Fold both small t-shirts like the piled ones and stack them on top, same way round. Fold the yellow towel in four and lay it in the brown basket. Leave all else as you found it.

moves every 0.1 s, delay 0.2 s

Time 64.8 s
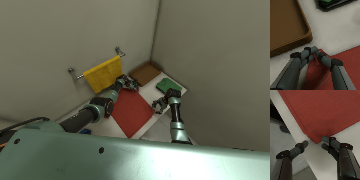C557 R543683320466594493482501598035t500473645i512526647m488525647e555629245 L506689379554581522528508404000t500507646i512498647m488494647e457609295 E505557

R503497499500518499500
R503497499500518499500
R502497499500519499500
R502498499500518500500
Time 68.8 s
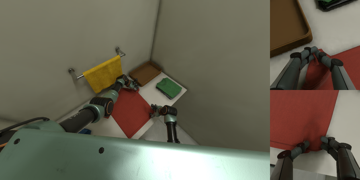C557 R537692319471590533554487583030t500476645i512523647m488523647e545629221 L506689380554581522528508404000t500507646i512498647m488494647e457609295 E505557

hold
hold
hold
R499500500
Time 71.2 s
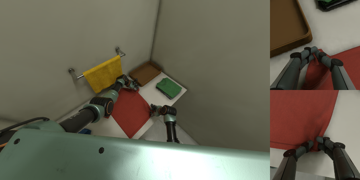C557 R537693320471589534554486583008t500488646i512510647m488515647e545629222 L506689380554581522528508404000t500507646i512498647m488494647e457609296 E505557

Rt500506499i500494499m500493499
Rt500506499i500494499m500492499
Rt500506500m500492499
Rt500505500m500492499
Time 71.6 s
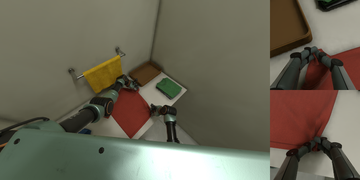C557 R537693320471589534554485583000t500493646i512505647m488513648e545629222 L506689380554581522528508404000t500507646i512498647m488494647e457609296 E505557

Ri500497500m500491499
Rm500490498
hold
R498503496m500489498
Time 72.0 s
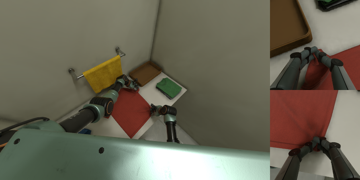C557 R537693320471589534554485583000t500496647i512503648m488511649e545629222 L506689380554581522528508404000t500507646i512498647m488494647e457609296 E505557

Rt500514493i500490495m500486494
Rt500524485i500481489m500477488
Rt500531478i500475485m500471483
R499504497
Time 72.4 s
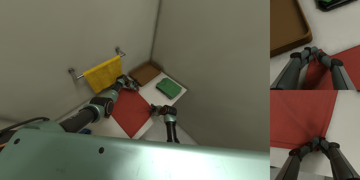C557 R537692320471589534554485583000t500497646i512501647m488510649e545629221 L506689380554581522528508404000t500507646i512498647m488494647e457609296 E505557

R499503497i500478486
Rt500528480m500472485
hold
Ri500481488
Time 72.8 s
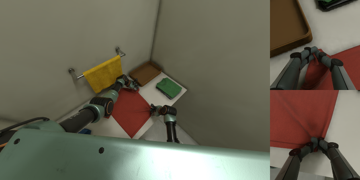C557 R537693320471589534554486583000t500499645i512497645m488509648e545629221 L506689380554581522528508404000t500507646i512498647m488494647e457609296 E505557

hold
hold
hold
hold
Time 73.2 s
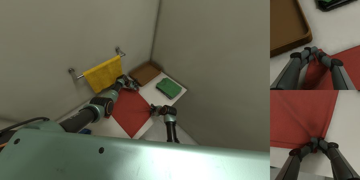C557 R537693320471589534554486583000t500499645i512497645m488509648e545629221 L506689380554581522528508404000t500507646i512498647m488494647e457609296 E505557

hold
hold
hold
R499504497
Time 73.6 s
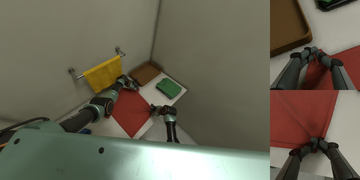C557 R537693320471589534554486583000t500499645i512497645m488509648e545629221 L506689380554581522528508404000t500507646i512498647m488494647e457609296 E505557

hold
R499503497
hold
hold
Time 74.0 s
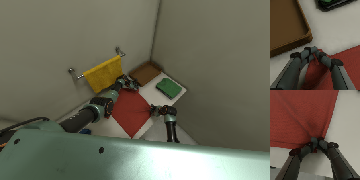C557 R537693320471589534554486583000t500499645i512497645m488509648e545629222 L506689380554581522528508404000t500507646i512498647m488494647e457609296 E505557

hold
R499501497498499503500
R500498496496498505500
R500494497495497507500
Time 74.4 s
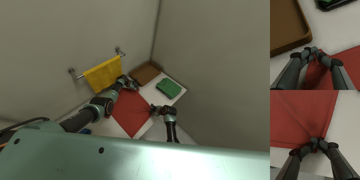C557 R537693320471589534554486583000t500499645i512497645m488509648e545629221 L506689380554581522528508404000t500507646i512498647m488494647e457609296 E505557

R500490498494496509500
R500491498495496508500t500523485i500485491m500476488
R500493498497497506500t500518490i500489494m500481491
Rt500513493i500493496m500484493
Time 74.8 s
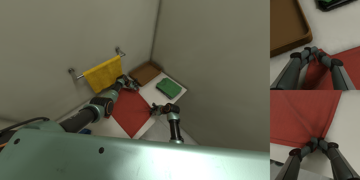C557 R536690318460588526551497586000t500499645i512497645m488509648e551630224 L506689380554581522528508404000t500507646i512498647m488494647e457609295 E505557

Ri500492496
R500499499500500501500
hold
hold
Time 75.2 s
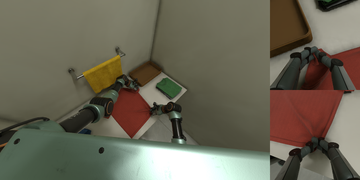C557 R536689318456587524549501587000t500499645i512498646m488509648e554630225 L506689380554581522528508404000t500507646i512498647m488494647e457609295 E505557

hold
hold
hold
hold
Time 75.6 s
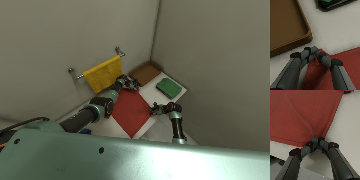C557 R536689318456586524549501587000t500499645i512498646m488509648e554630225 L506689380554581522528508404000t500507646i512498647m488494647e457609295 E505557

R499499499 L497496497501498499500
R499498498500501500500 L494494494501496497500
R498498497501502500500 L490492489501494495500
R498497496501502500500 L487489488501492493500
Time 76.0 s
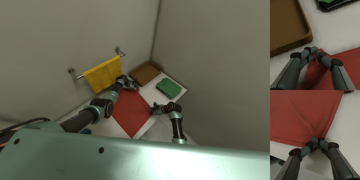C557 R536689318456586524549501587000t500499645i512498646m488509648e554630225 L505688379554581524529508405000t500507646i512498647m488494647e457610294 E505557

R497498496501502500500 L486489487501492493500t500482491i500514493m500514493
R498497497501502501500 L486490488502492493500t500479489i500516492m500517492
R498498498501503501500 L486492487502492492500t500480489m500516492
R498498498501503501500 L486493487502492492500t500479489m500517492
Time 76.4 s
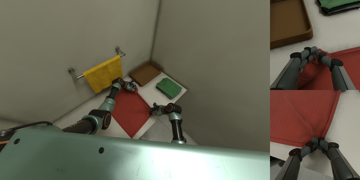C557 R536688317456586526552500586000t500499645i512498646m488509648e553630223 L500684375558575531540507409000t500507646i512498647m488494647e453619282 E505557

R497499497501503501500 L485494486503491492500t500482491i500514493m500514493
R497498496501503501500 L485494486503492493500t500483492i500513494m500514494
R497499496501503501500 L484496487503492493500t500482491i500514493m500514493
R497499497501503502500 L485498487503492493500t500483492i500513494m500513494
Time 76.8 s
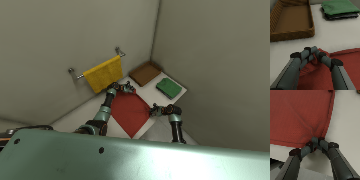C557 R535688316456585529555500583000t500499645i512498646m488509648e552630221 L494681370562568541552504415000t500507646i512498647m488494647e449625270 E505557

R497500496501503502500 L485502486504492493500
R497500496502504501500 L485503487504492493500
R497501495502504501500 L485505487504492493500
R496502495501504502500 L485507487504492493500
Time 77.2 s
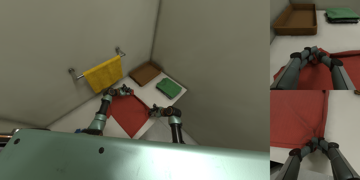C557 R534688315456584532559500581000t500499645i512498646m488509648e551629218 L488681365563559550561503421000t500507646i512498647m488494647e444629259 E505557

R496502495501504502500 L486510486505492494500
R496503496501504502500 L485511486505492494500
R496503495502505501500 L485512486504492495500
R496503495502505501500 L486512488504493496500
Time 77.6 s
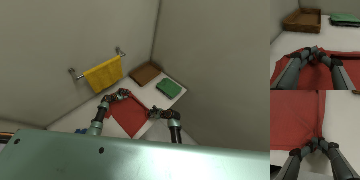C557 R532689314456582536564500577000t500499645i512498646m488509648e549628215 L482684360561550561570501429000t500507646i512498647m488494648e439630251 E505557

R497503495502504501500 L490509490503494498500
R498502497501502501500 L493506493502496499500
R499501498500501501500 L497503496501498499500
hold
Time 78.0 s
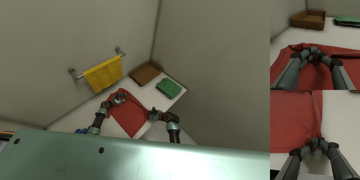C557 R531690313457580541568499573000t500499645i512498646m488509648e547627212 L476689357558544569576500435000t500507647i512498647m488494648e437631244 E505557

R500500499
hold
hold
R500499499501500500500
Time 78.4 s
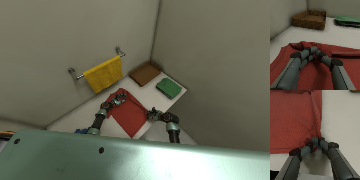C557 R530691313456580541569500573000t500499645i512498646m488509648e547627211 L476689356557544569577500436000t500507647i512498647m488494648e436631243 E505557

R500498499503498498500
R500498499506496496500 L499499499
R501498500509493494500 L499499498
R501498500511491493500 L498499498
